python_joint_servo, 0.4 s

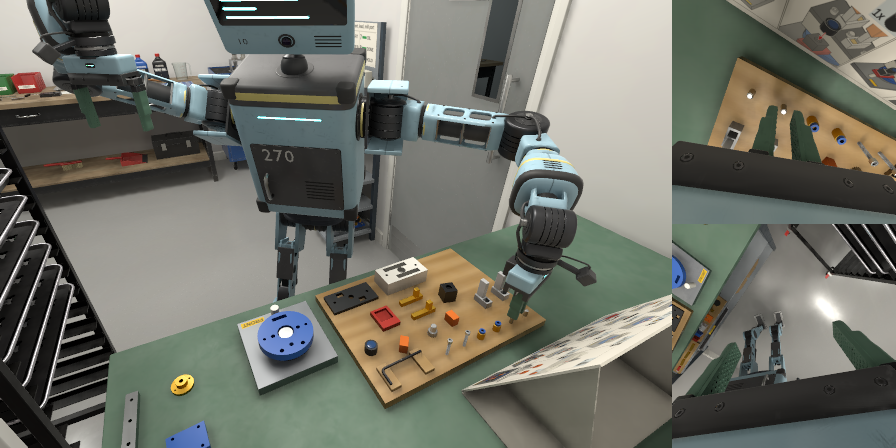R joints 138 47 -84 98 118 -115 58, 410 -257 410, 0 0 -100, 0 -100 0, 110. L joints 107 81 -104 89 -89 76 -120, 414 566 57, 0 -1 -100, 80 -60 1, 17. Torso joints 481. Base. Camera 1008 296 603, -83 -16 -53, -19 98 0
right.servo_j([2.406, 0.821, -1.462, 1.707, 2.051, -2.005, 1.015])
right.gripper.move(0.110)
left.servo_j([1.869, 1.420, -1.820, 1.552, -1.559, 1.335, -2.090])
left.gripper.move(0.017)
torso.move(0.481)
base.move(0.000, 0.000, 0.000)

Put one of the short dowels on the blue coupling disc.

left.servo_j([1.852, 1.411, -1.826, 1.552, -1.567, 1.320, -2.078])
